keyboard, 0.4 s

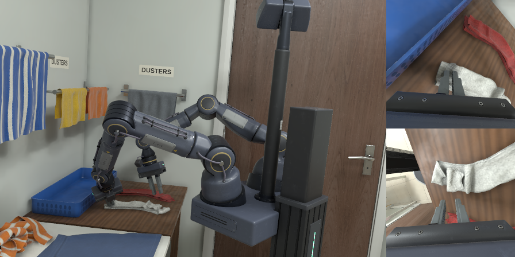R -115 485 1492, 33 94 -11, -90 35 26, 21. L -300 530 1435, 2 77 63, 85 -35 39, 6. Base. Camera 552, 1 13 99, 100 -8 0

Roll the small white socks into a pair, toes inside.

R> d5 f1 s9 i1 e3 j3 z5 L> r6 s1 z28
